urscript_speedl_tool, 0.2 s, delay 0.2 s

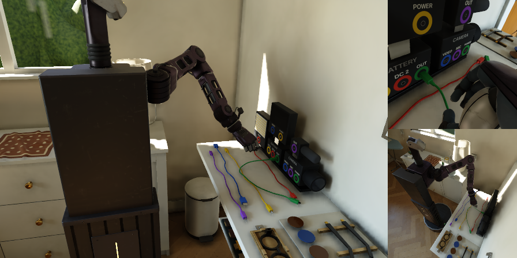R 256 510 995, 39 88 27, 55 2 -83, 5, tips 14 27 90, 15 53 92, 6 36 62, -8 34 55, -18 33 50. Base. Camera 592, 0 39 92, 100 -1 0

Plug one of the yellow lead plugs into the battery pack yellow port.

speedl(in_tool([-0.005, -0.086, 0.007, 0.30, 0.03, -0.67]), a=5)
rq_move(239)
set_thumb([0.000, 0.000, 0.000])
set_index([0.000, 0.000, 0.000])
set_middle([0.000, 0.000, 0.000])
set_ring([0.000, 0.000, 0.000])
set_little([0.000, 0.000, 0.000])
set_base([0.000, 0.000, 0.00])
